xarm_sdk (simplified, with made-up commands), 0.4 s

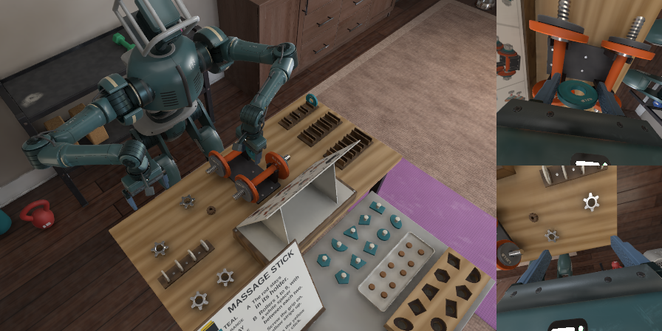R 390 -335 248, -2 -1 -100, 0 -100 1, 110. L 447 45 179, -6 0 -100, -100 0 6, 67. Base. Camera 1085 -508 1216, -46 39 -79, 67 74 -3
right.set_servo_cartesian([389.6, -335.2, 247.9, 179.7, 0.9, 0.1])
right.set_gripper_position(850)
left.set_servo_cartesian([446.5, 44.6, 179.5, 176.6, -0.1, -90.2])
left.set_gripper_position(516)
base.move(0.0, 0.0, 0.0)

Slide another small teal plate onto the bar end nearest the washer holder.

right.set_servo_cartesian([389.4, -335.2, 247.9, 179.7, 0.9, 0.1])
left.set_servo_cartesian([481.8, -68.5, 195.9, 182.2, -0.2, -90.1])
left.set_gripper_position(439)
base.move(-0.1, 0.2, 0.0)
